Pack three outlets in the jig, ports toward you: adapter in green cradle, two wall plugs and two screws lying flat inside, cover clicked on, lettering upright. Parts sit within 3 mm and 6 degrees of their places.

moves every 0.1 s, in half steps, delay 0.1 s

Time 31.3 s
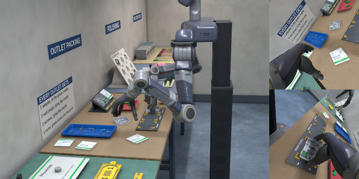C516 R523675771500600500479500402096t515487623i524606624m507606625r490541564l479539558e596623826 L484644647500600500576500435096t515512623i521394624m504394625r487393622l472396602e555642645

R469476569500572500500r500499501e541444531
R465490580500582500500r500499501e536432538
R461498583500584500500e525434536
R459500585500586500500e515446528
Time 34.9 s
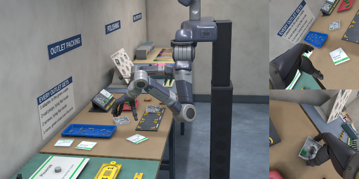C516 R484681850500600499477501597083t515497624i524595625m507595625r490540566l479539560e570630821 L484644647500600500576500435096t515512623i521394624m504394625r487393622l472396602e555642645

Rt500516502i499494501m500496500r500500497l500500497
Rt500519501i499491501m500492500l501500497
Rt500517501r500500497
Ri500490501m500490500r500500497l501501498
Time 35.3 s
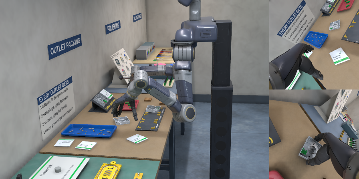C516 R484681850500600499477501597081t515500625i524596625m506596625r490540563l479539557e570630821 L484644647500600500576500435096t515512623i521394624m504394625r487393622l472396602e555642645

Rl500500498
Rt500517500r500500497l500500498
Rm500491500l500500498
Rr500501497l500501498
R502490500e498494509
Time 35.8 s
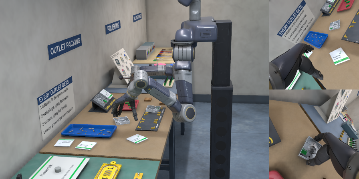C516 R484680850500600499477501597081t515500625i524595625m507596625r491540559l479540554e570630821 L484644647500600500576500435096t515512623i521394624m504394625r487393622l472396602e555642645

R502482500l500501498
R502472500r499501499
R502462500
R502454500
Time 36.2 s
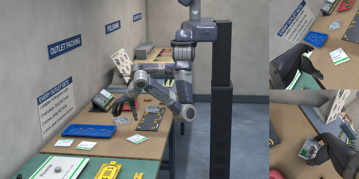C516 R484676850500600499477500597081t515500625i524595625m507596625r490541557l478541552e570629822 L484644647500600500576500435096t515512623i521394624m504394625r487393622l472396602e555642645

R502454500r500501499l500501499
R502470500
R502488498
hold
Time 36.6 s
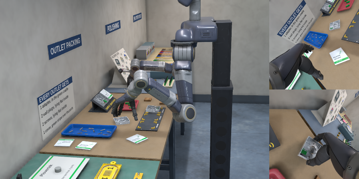C516 R484668850500600499477500597081t515500625i524595625m507596625r490542556l478542551e569628824 L484644647500600500576500435096t515512623i521394624m504394625r487393622l472396602e555642645

hold
R511500471502478500500e526504497
R520498437502454500500e553512490
R529496409500436500500e574518482
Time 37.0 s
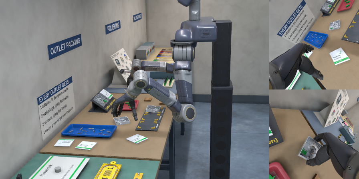C516 R486669845500600500466500594081t515500625i524595625m507596625r490542556l478542551e572628824 L483644647500600500576500435096t515512623i521394624m504394625r487393622l472396602e555642645

R534498392498424500500e582512480
R535498385500418500500e580498491
R533498386500418500500e571482507
R535498385498418500500e557466524
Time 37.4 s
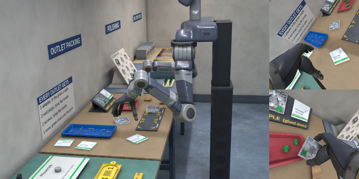C516 R492668822500600501420499561080t515500625i524595625m507596625r490542556l478542551e589630820 L484644647500600500576500435096t515512623i521394624m504394625r487393622l472396602e555642645

R535498385498416498500e542452539
R537500385500416498500e520444549
R537500385500418500500
R535498385498418500500
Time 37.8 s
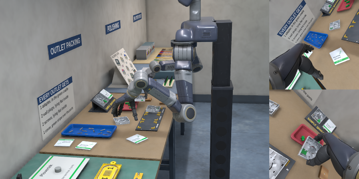C516 R501668793500600501400500494080t515500625i524595625m507596625r490542556l478542551e598618830 L484644647500600500576500435096t515512623i521394624m504394625r487393622l472396602e555642645

R535498385498416498500
R535500385500416498500
R535500387500416500500
R535498385500416500500
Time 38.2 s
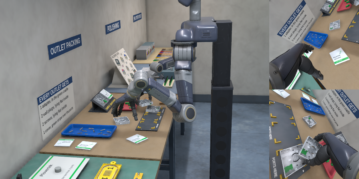C516 R508668771500600501418500443080t515500625i524595625m507596625r490542556l478542551e588609838 L484644647500600500576500435096t515512623i521394624m504394625r487393622l472396602e555642645

R533498386500418500500
R532504390500420498500
R529514399498428498500
R518530435498456500500t502517501i499490501r500501500
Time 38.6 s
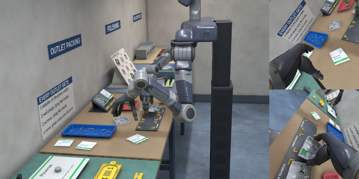C516 R515669744500600501472501404080t515500625i524595625m507596625r490542556l478542551e553602838 L483644647500600500576500435096t515512623i521394624m504394625r487393622l472396602e555642645

R510542476500482500500
R506530497
R502510502
hold
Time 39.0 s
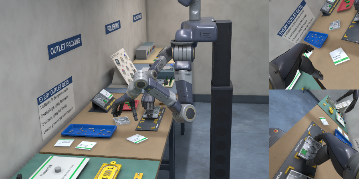C516 R517675741500600501480501402081t516500625i524595625m507595625r490543556l478542551e549604835 L484644647500600500576500435096t515512623i521394624m504394625r487393622l472396602e555642645

hold
hold
Rt500518501
hold
R500500500
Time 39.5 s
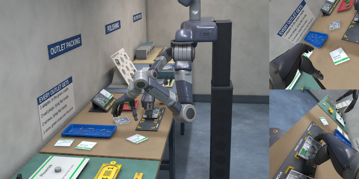C516 R516675741500600501480501402081t515500625i524595625m507595625r490543556l478542551e549604835 L484644647500600500576500435096t515512623i521394624m504394625r487393622l472396602e555642645

hold
hold
hold
R500508502498500502500
R500518502
